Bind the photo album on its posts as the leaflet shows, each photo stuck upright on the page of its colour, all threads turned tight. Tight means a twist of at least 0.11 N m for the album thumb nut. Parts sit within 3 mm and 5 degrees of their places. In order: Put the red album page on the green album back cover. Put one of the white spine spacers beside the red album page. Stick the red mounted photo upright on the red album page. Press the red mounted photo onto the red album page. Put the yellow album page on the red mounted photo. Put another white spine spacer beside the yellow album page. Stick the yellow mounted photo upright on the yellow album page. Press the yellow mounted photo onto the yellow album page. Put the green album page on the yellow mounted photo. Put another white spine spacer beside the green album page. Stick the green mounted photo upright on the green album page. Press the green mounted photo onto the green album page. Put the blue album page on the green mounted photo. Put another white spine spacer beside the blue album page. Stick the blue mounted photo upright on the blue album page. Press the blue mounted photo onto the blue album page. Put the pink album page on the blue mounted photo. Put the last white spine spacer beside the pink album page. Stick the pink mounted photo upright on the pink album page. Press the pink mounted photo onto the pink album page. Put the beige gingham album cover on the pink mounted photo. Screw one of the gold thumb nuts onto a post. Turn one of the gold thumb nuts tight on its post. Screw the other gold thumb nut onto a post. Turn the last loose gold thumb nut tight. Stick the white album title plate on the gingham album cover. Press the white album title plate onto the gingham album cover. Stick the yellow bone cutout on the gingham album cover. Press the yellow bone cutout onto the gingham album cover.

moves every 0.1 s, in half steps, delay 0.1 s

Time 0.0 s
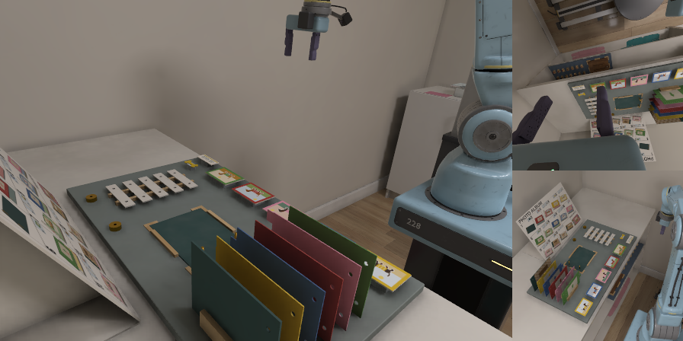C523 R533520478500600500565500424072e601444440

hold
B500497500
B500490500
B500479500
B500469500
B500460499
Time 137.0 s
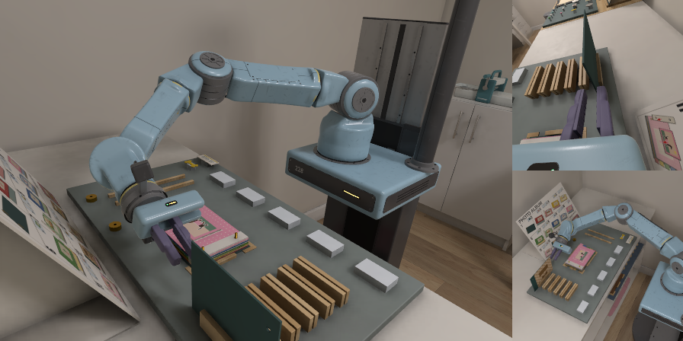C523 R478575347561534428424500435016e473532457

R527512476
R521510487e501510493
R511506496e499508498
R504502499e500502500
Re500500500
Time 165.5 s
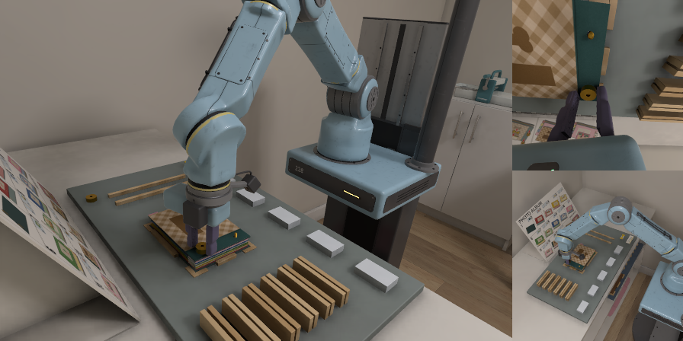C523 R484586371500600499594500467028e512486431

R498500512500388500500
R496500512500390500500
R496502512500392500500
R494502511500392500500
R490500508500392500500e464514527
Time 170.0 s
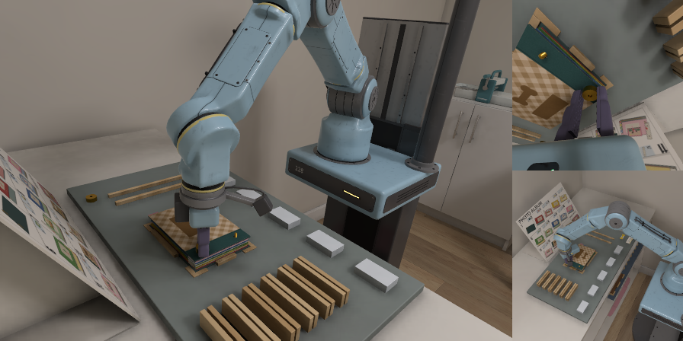C523 R481586369500600500499500400021e521487423

R488500503502610499500
R489500504500612500500
R491500506500612500500
R492500507502614499500e525508481
R495500509502612499500e525508481
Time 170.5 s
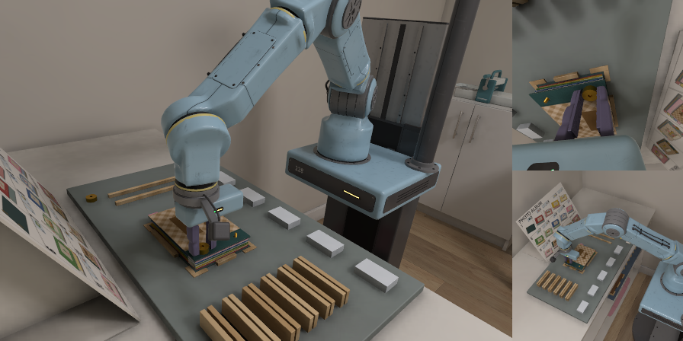C523 R479586370501600500411501454021e528489417

R497500510500612500500e529508480
R500500511500612500500e530510479
R502500510502606499500
R503500507502594499500
R502500506500568500510
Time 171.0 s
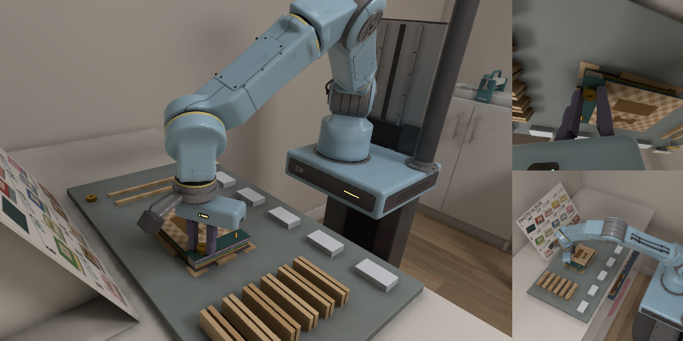C523 R479586373501600500414501551021e537492411

R501500502500532500507
hold
hold
R500500500500484500500
R495500498500452500500
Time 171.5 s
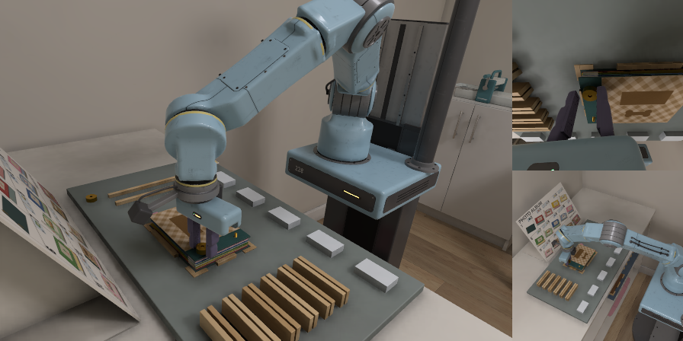C523 R479586373501600500419501559028e538493411

R493500494500422500500
R494500491498402501500
R497500488498390501500
R501500487500386500500
R504500488500386500500
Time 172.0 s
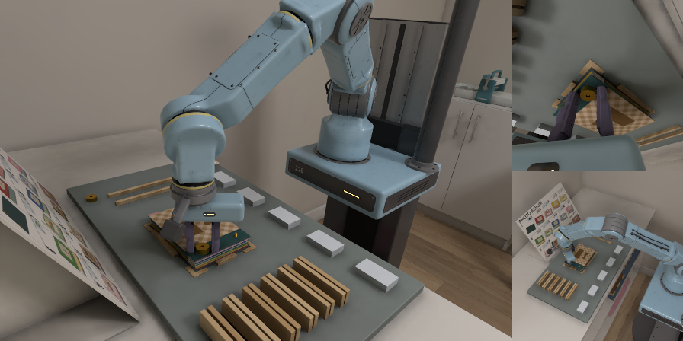C523 R478586370501600500404501471028e529490416

R506498489500386500500
R508498493500388500500
R510500494500388500500
R511500496500388500500
R514500497500386500500
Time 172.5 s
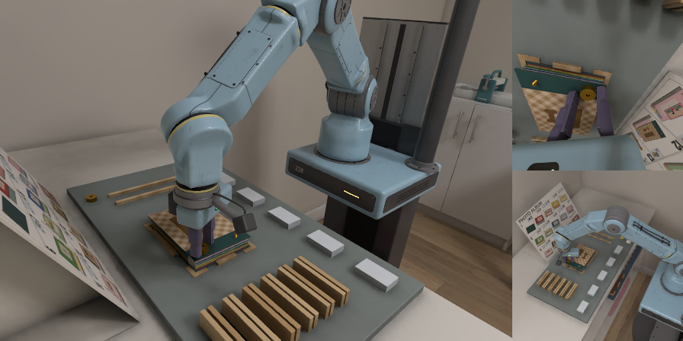C523 R480586368501600500481500402028e522488421

R513500501500388500500
R512500504500388500500
R511500506498386501500
R510500509498388501500
R509500512500388500500
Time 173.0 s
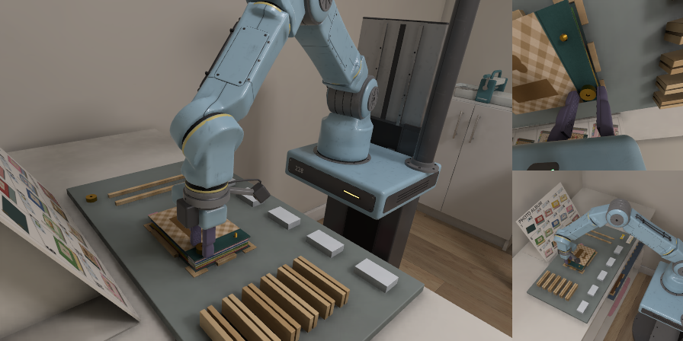C523 R484586369500600499577499436028e515486428

R506500510500386500500
R503500512500386500500
R499500513500388500500e463502532
R497502514500390500500
R494502513498390501500
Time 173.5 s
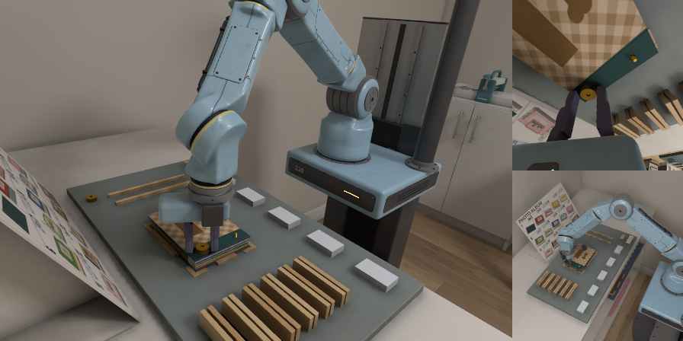C523 R484586373500600500593500538028e506486435

R493500509498392501500
R490500508500396500500
R490500506500396500500
R489500504500398500500
R490502502500398500500e461528526
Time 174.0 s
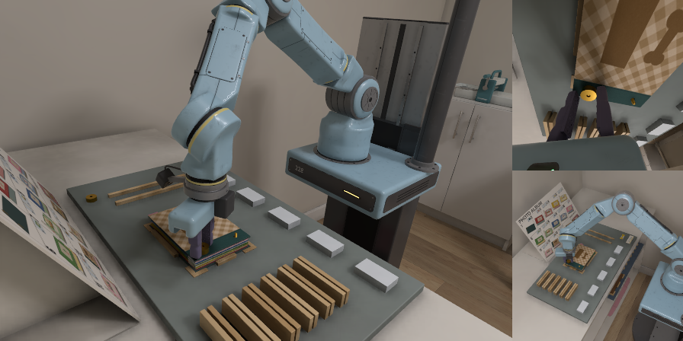C523 R482586375500600499518501598028e499489441

R490502497500394500500e439550537
R488502496500392500500e431568543
R487500494500402500500e448560531
R491500493500416500500e473538513
R498500494500446500500
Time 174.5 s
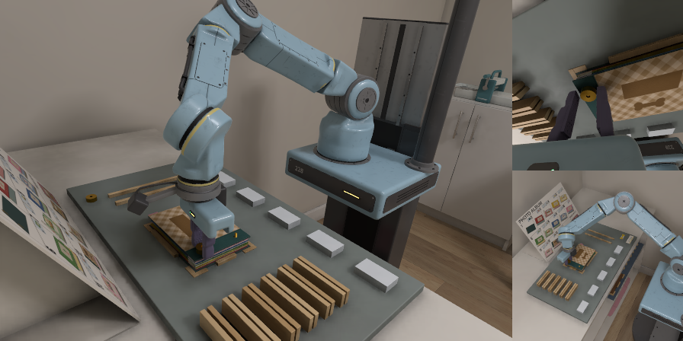C523 R479586374500600499431501573028e485503449

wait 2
R500500500
hold
R502500499
R501500497500500500489
hold
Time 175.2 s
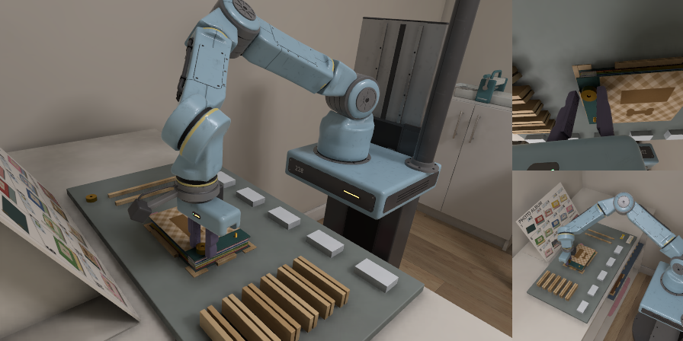C523 R479586373500600499426501567028e485503449

R500500500
R500500500500500500492
hold
hold
R500500500500502500504
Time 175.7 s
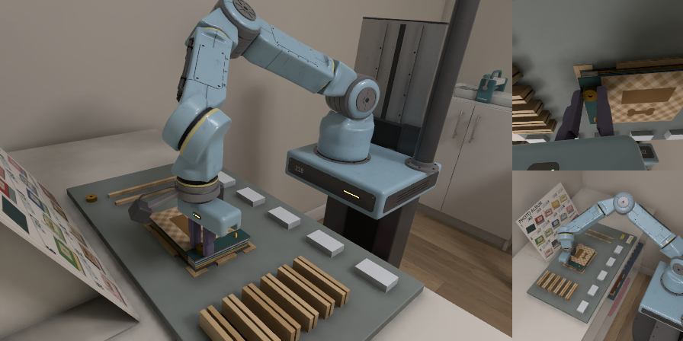C523 R479586373500600499425501567021e485503449

R503500501500526500500
R504500505499558498500
R508500503499582498500e520472490
R510500504502596499500e544450474
R510500503502604499500e562440460
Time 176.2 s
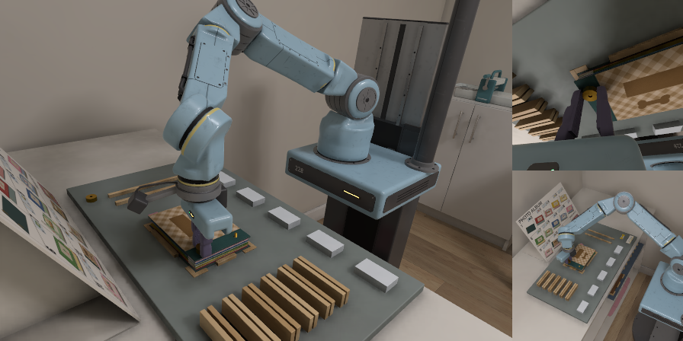C523 R480586374501600499465501594021e490497446

R511500500500608500500e574440453
R510500498501608502500e565456457
R509498496503606501500e544476470
R508498493502606499500e533486476
R507498491500608500500
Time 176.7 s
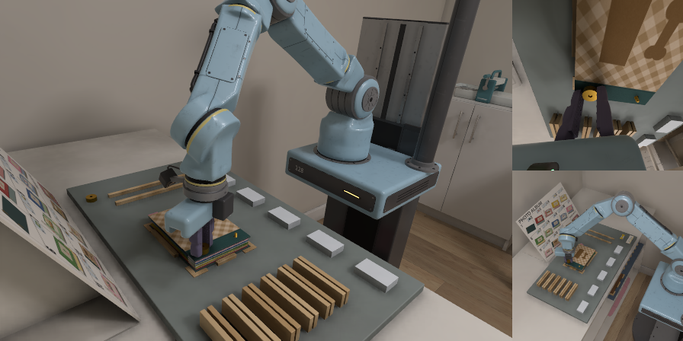C523 R483586374501600499561500579021e504487437

R504498490500608500500
R504498488500610500500
R502498488500608500500
R499498487502610499500
R497498488502610499500
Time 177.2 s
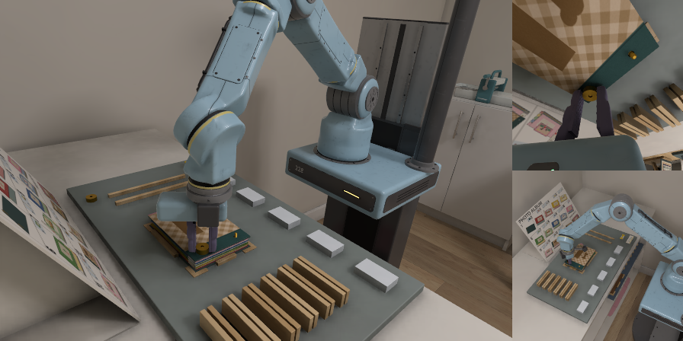C523 R484586371500600499599499487021e513486430

R494498490500608500500
R492498490500610500500
R490500491501610502500
R489500494501610502500
R488500496500608500500
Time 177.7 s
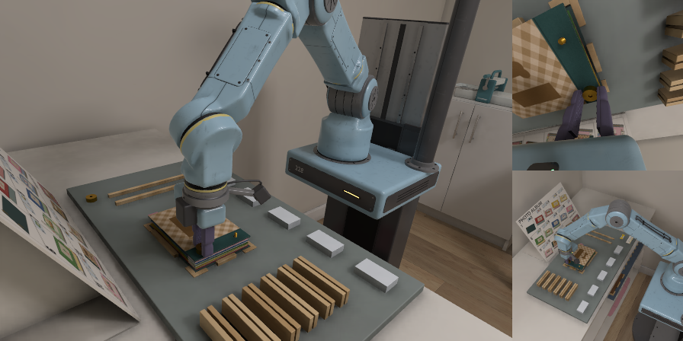C523 R482586369500600500538500407021e521487423

R488500498502608499500
R487500501502608499500
R488500503500610500500
R489500504500610500500
R491500506500608500500
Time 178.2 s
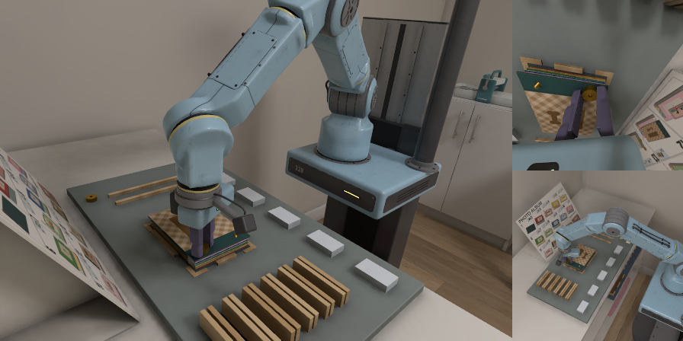C523 R480586369501600500439500421021e528490417

R492500507500608500500
R495500509500610500500
R497500510500610500500
R499500509500602500500e521508487
R501500508502586499510e514506492
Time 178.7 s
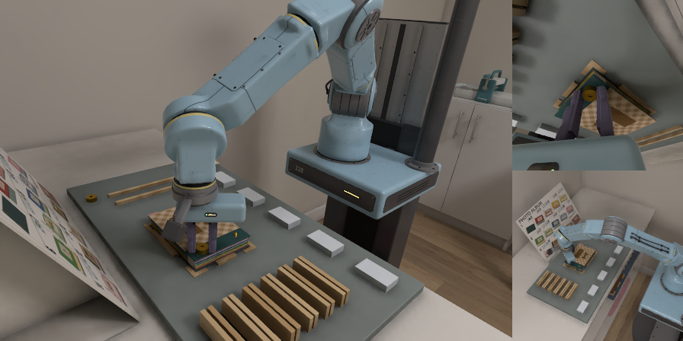C523 R479586372501600500401501512021e536492412

R500500506502558499507
R501500502500524500500
hold
hold
R497500499500478500500
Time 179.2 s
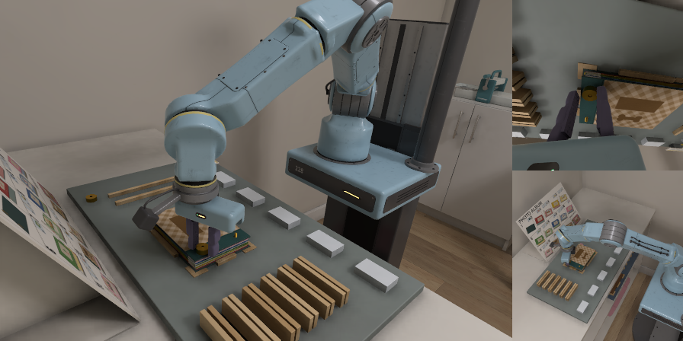C523 R479586372501600500411501546028e537493411

R495500498500448500500
R495500493500422500500
R498500490500402500500
R502500488500392500500
R502500488500390500500
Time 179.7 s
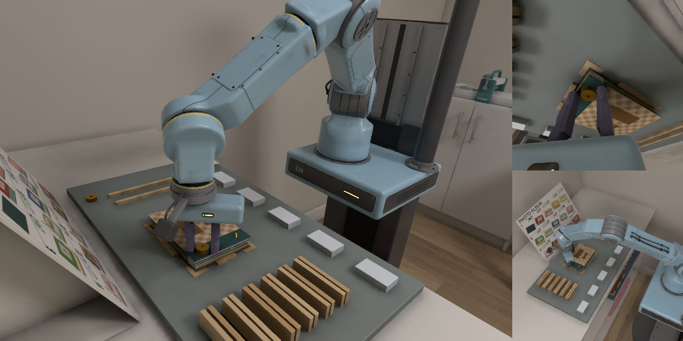C523 R478586371501600500402500481028e531491415

R506500489500392500500
R509500490500392500500
R510500494500392500500
R511500496500392500500
R512500497500392500500
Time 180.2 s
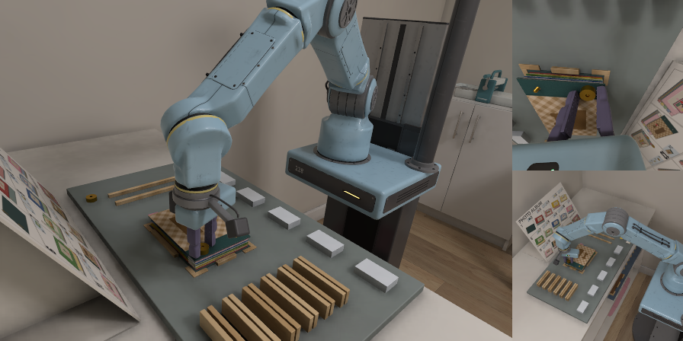C523 R480586368500600500466500406028e523489420

R513500499500392500500
R512500504500392500500
R511500506500392500500
R509500507500400500500
R506500509500414500500
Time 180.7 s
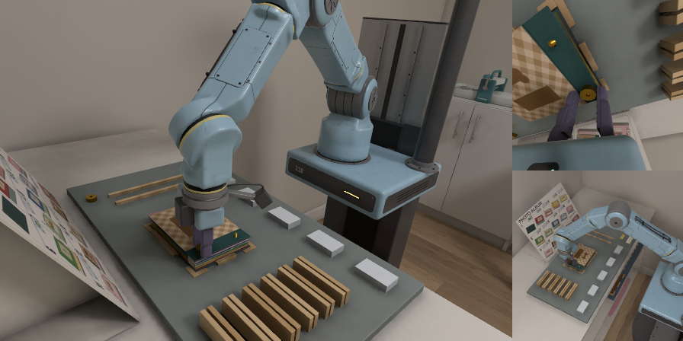C523 R483586369500600500563500423028e517487426

R502500506498442501500
R501500502500476500500
R500500500500494500500
hold
hold
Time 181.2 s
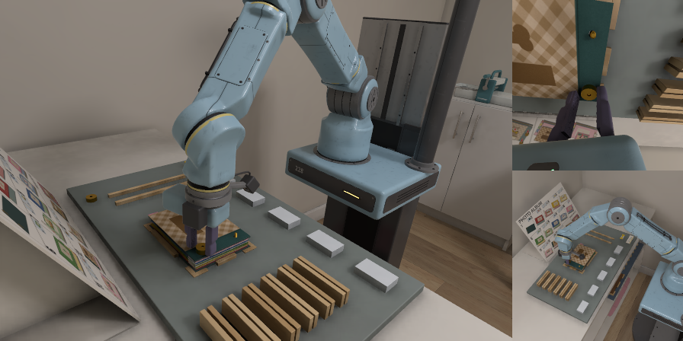C523 R484586370500600499587500450028e515486428

hold
R501502502500500500487
hold
R501500502
hold
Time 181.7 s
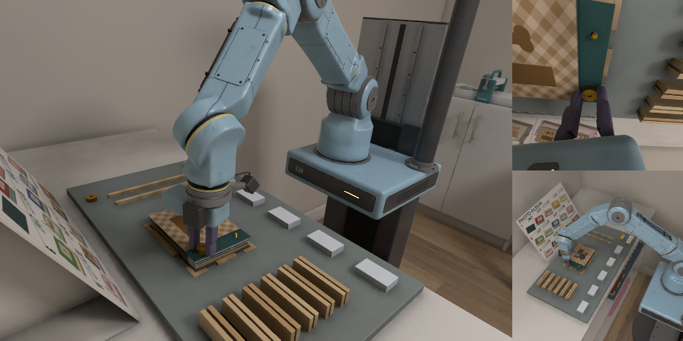C523 R484586370500600499587500450021e515486428

hold
R499500498502518499500
R499500496502548499490
R496500495500574500500
R493500494501590502500
